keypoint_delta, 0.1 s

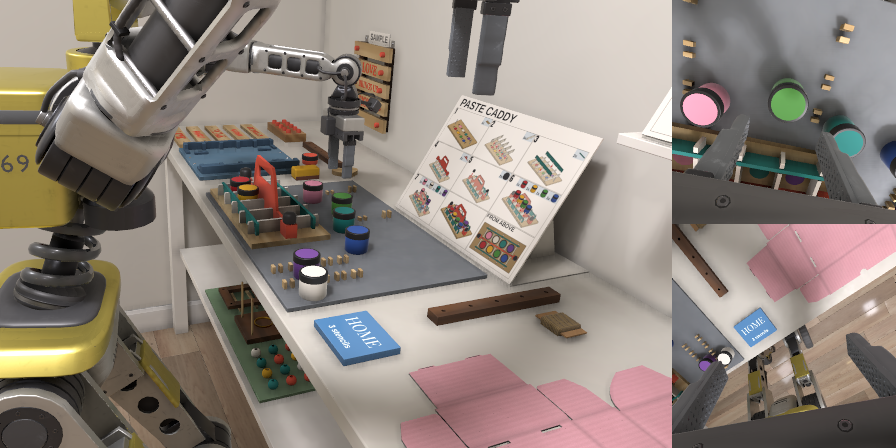R 146 80 648, 0 100 0, 4 0 -100, 110. L 29 370 1258, -1 100 0, 41 0 -91, 62. Base. Camera 487, 2 37 93, 100 -6 0

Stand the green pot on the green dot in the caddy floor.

R500500500 L508528501502499502502499502 B500500500
